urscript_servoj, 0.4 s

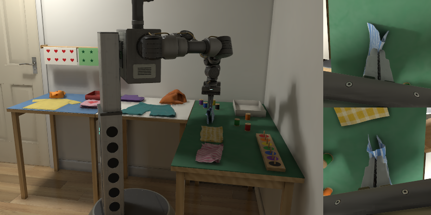R joints 91 -2 -111 84 -69 3 114, 499 -2 879, 0 0 -100, -89 45 0, 2. L joints 95 14 -121 79 -62 10 40, 583 164 878, 0 1 -100, 89 -45 0, 2. Torso joints 764. Base. Camera -292 -1661 1332, 27 93 -25, 96 -28 1
servoj([1.5918, -0.0387, -1.9357, 1.4720, -1.2084, 0.0543, 1.9847]) # right
rq_move(250) # right
servoj([1.6626, 0.2393, -2.1172, 1.3836, -1.0749, 0.1803, 0.6953]) # left
rq_move(251) # left
set_torso([0.764])
set_base([0.000, 0.000, 0.0000])

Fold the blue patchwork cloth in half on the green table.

servoj([1.6368, -0.0641, -1.9366, 1.5674, -1.2013, 0.0667, 2.0992]) # right
rq_move(255) # right
servoj([1.7077, 0.3078, -2.1073, 1.5475, -1.0858, 0.1424, 0.7693]) # left
rq_move(255) # left
set_torso([0.765])
set_base([0.000, 0.000, 0.0004])
